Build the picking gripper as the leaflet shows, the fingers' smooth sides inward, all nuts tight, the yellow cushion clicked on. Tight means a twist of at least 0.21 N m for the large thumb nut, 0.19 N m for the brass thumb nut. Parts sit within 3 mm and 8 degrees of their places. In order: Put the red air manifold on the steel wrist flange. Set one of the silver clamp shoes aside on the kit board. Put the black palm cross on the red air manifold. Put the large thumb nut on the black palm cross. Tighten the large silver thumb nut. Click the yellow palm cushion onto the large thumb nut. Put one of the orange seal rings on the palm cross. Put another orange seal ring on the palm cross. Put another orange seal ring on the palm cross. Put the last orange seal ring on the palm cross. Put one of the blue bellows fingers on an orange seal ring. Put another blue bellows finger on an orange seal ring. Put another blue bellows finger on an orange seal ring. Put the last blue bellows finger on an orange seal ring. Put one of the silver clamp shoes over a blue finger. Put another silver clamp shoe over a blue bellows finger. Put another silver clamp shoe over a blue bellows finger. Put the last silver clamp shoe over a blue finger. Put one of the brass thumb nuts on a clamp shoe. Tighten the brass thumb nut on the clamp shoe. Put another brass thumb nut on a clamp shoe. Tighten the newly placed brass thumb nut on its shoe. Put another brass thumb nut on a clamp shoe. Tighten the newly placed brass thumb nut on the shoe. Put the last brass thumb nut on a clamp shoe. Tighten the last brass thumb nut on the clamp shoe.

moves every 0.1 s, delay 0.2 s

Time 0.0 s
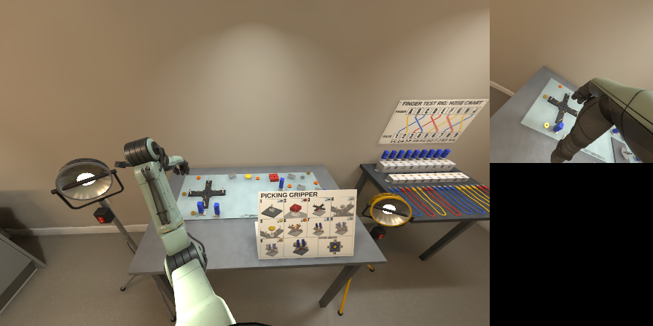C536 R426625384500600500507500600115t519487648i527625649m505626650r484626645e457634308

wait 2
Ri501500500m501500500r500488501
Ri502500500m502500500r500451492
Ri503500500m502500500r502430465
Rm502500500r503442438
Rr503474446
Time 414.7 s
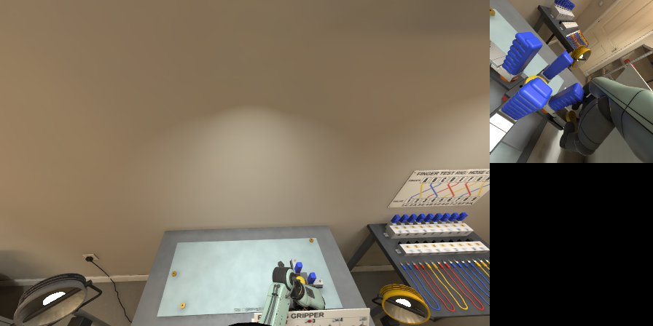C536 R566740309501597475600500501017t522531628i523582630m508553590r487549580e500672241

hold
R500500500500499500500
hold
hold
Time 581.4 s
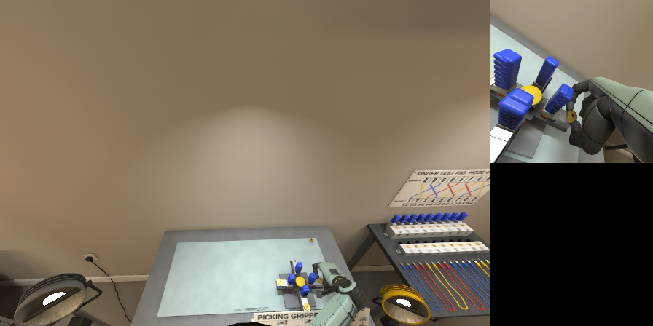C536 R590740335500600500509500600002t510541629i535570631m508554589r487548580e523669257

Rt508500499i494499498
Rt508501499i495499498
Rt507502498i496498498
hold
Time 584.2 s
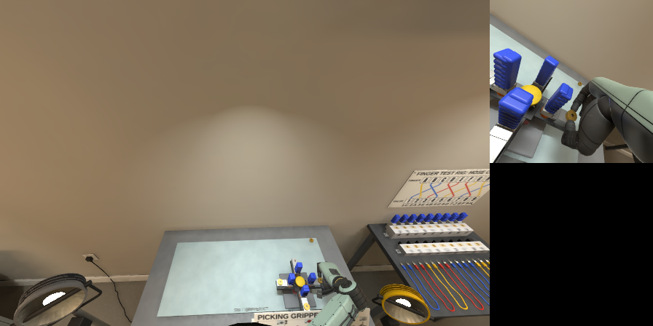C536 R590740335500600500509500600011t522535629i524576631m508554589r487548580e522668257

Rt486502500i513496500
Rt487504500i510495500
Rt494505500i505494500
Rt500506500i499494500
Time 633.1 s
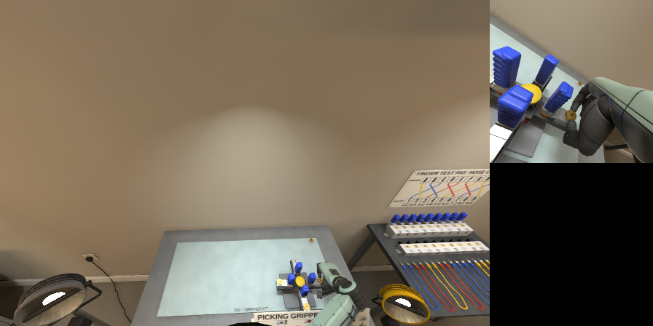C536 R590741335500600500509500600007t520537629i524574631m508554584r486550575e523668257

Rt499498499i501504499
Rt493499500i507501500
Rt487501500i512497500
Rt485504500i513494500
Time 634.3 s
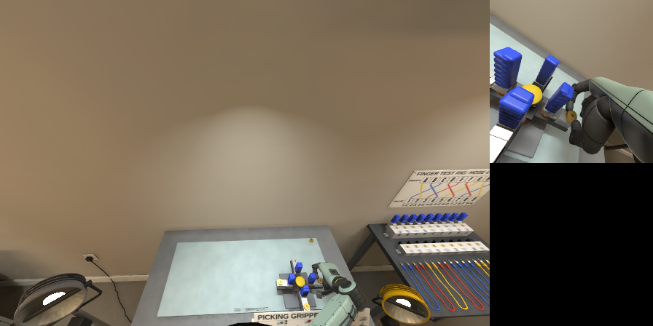C536 R590741335500600500509500600000t510542628i536569630m508554584r486550575e523669257

Rt509503498i493496497
Rt510503498i494496497
Rt511504497i495496497
Rt510505497i496495497
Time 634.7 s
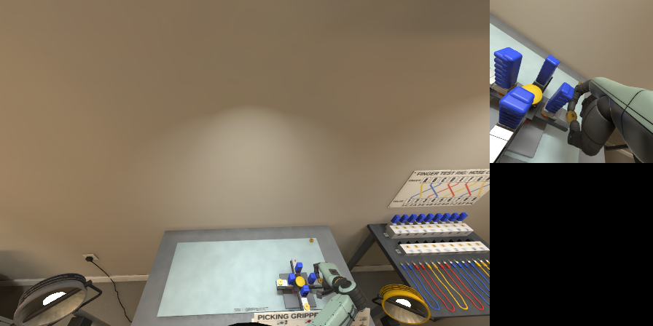C536 R590741335500600500509500600004t513540629i531572631m508554584r486550575e523668257

Rt509506497
Rt505497500i498502500
Rt504496500i499505500
Rt502497500
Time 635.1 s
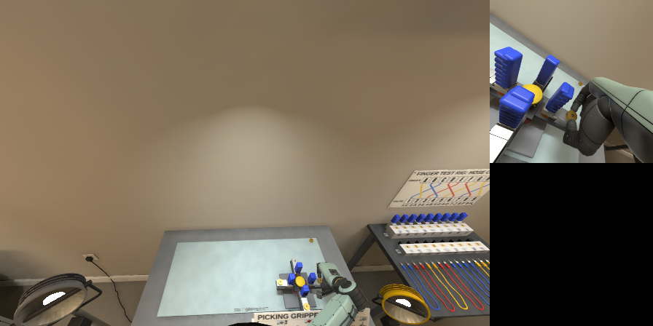C536 R590741335500600500509500600007t520537628i524574631m508554584r486550575e523668257

Rt496499500i505502500
Rt489501500i511499500
Rt485503500i514495500
Rt488505500i510494500
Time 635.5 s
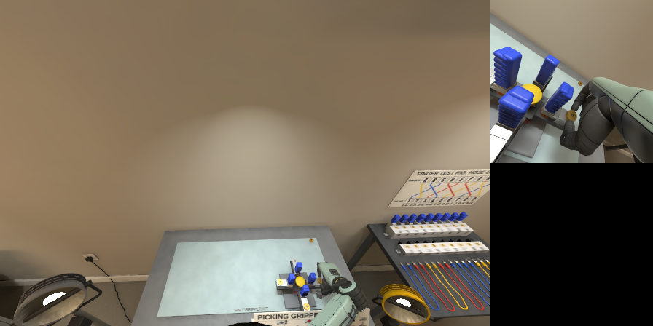C536 R590741335500600500509500600013t522534629i524579631m508554584r486550575e523668257

Rt495506499i503493499
Rt502508499i497492498
Rt506509498i495491497
Rt507505499i495494498
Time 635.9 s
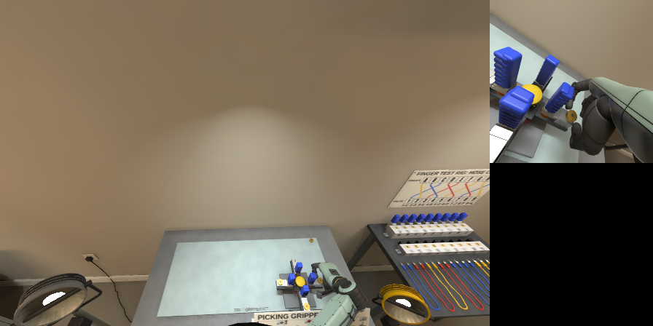C536 R590741335500600500509500600005t507538628i538573631m508554584r486550575e523668257

hold
Rt507503499i495495498
Rt508503498i495496497
Rt510503498i494496497
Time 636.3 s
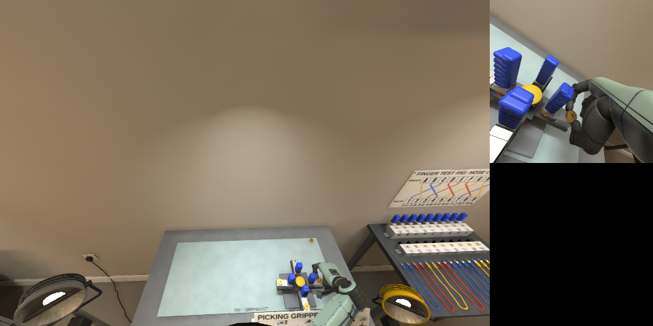C536 R590741335500600500509500600001t510542628i536570631m508554584r486550575e523668257

Rt511503498i494496497
Rt511503498i494496497
Rt511504497i495495497
Rt510505497
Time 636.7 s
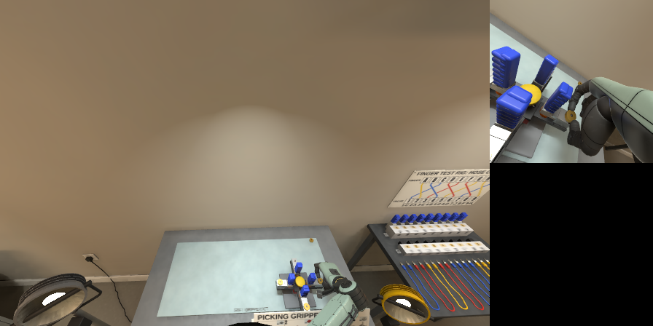C536 R590741335500600500509500600004t514539628i530572631m508554584r486550575e523668257

Rt506505498i499495498
Rt504501499i500499499
Rt504497500i499504500
Rt504496500i499505500
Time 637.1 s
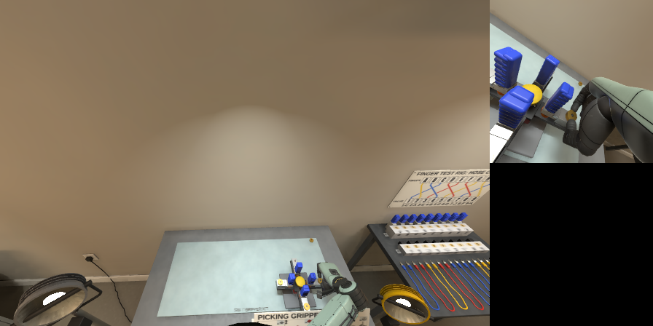C536 R590741335500600500509500600007t520537628i524574631m508554584r486550575e523668257

hold
Rt500499500
Rt499500500i501501500
Ri501500500
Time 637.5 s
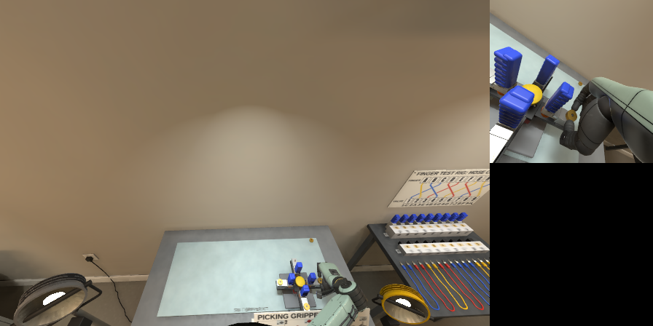C536 R590741335500600500509500600014t524533629i523579631m508554584r486550575e523668257

Ri499500500m500500501
Rt499499500i499501499m500499505r500499504
Rm500499505r500498505
Rt499502500i500498500r500499504
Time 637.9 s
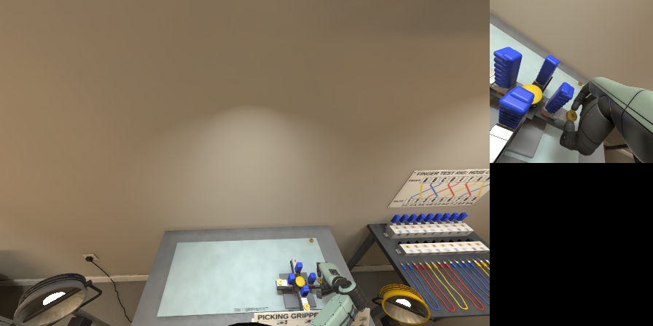C536 R590741335500600500509500600014t523533629i524580631m508554584r486550575e522668257

Rt500505500i501495500
hold
Rt500501500i500495500
Rt500499499i500499499
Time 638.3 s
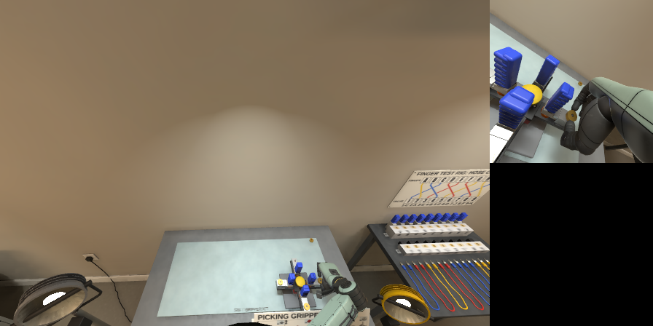C536 R590741335500600500509500600011t522535629i523578630m508552589r486548580e523668257

Rt501506497i501493497m500500498r500500498
Rt501513495i502488494m500500496r500500496
Rt501509496i502491496
Rt501505498i501495498m500500496r500500496
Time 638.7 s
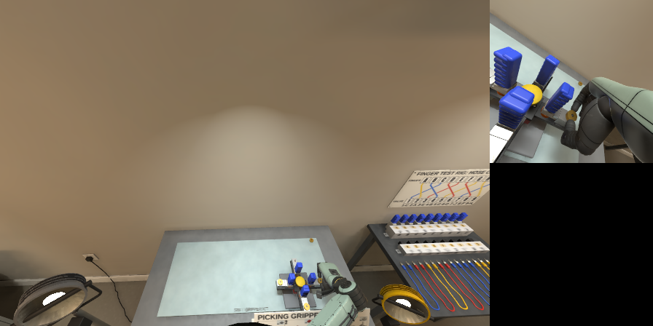C536 R590741335500600500509500600008t522536628i524575630m508553588r486549578e523668256

Rm500500496r500500497
Rm500500496r500500497
Rm500500496r500501497
Rm500500496r500501497
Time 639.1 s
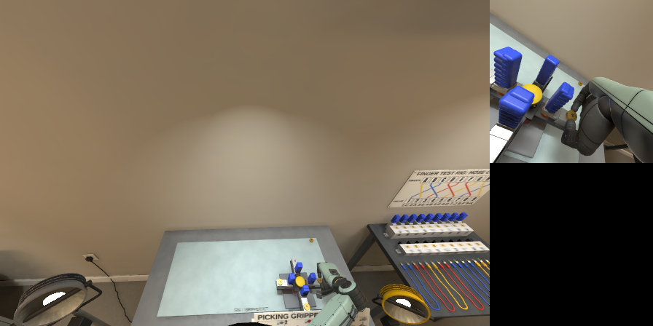C536 R590741335500600500509500600008t522536628i524575630m508553583r487549574e523668257

hold
Rm500501497r500501497
hold
hold
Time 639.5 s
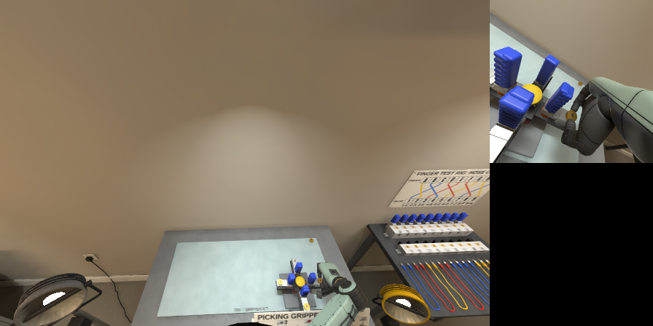C536 R590741335500600500509500600008t522536628i524575630m508553578r486550570e523668257

Rm500501499r500502499
R500500500500501500500
R500500500500505500500
R500500500500511500500
R500500499500513500500
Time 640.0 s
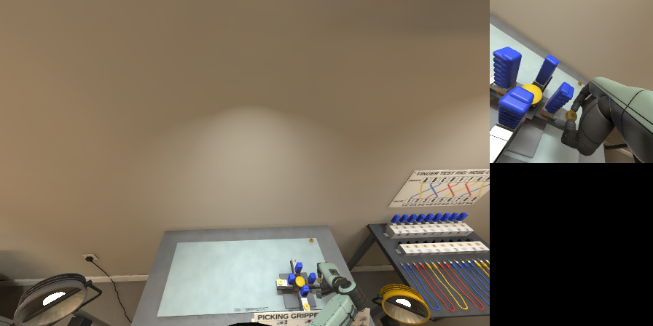C536 R590741335500600500511500599009t522536628i524575630m508554576r486552568e522669257

R500500499500514500500t502506497i501493497
R499500500500514500500t502508497i501491496
R499500500500513499500t503510496i502490495
R499500500500508499500t503512495i502489495
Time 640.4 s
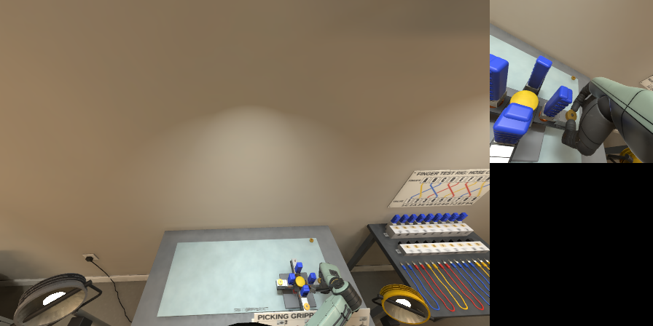C536 R591741335500600500530500595009t521537628i524574630m508555576r486552568e518670254

R499500501500503500500t503513494i502488494
Rt504514494
hold
hold
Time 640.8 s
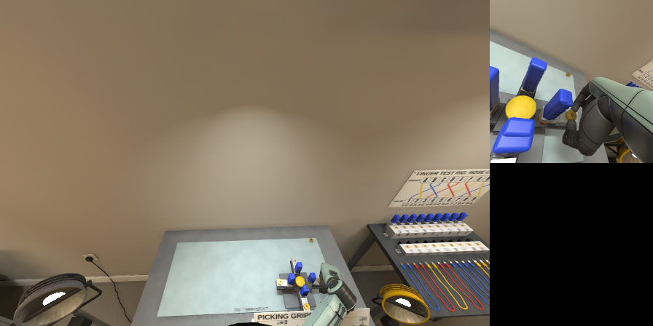C536 R590741335500600500539500592008t520537628i524573629m508555576r486552568e516670253

Rt502508497i501493497
Rt500501500i500499500
Rt500499500i500501500
hold
Rt501499499i500500499
Rt501499500i500501500
Rt501495501i500504500
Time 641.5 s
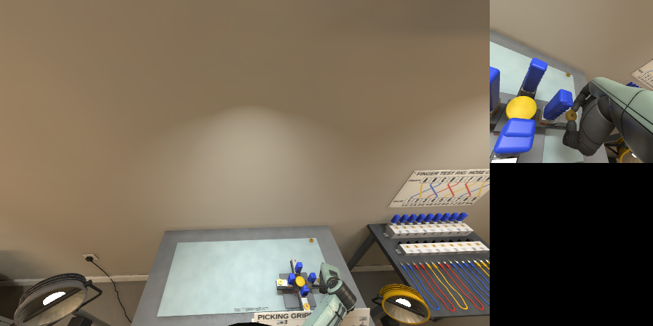C536 R590741335500600500539500592010t519536628i524575630m508555576r486552568e516670253

Rt501495500i499504500
Rt501495500
Rt501499499i500502500m500499505r500498504
R500499500500499500500t501501500m500498509r500497508
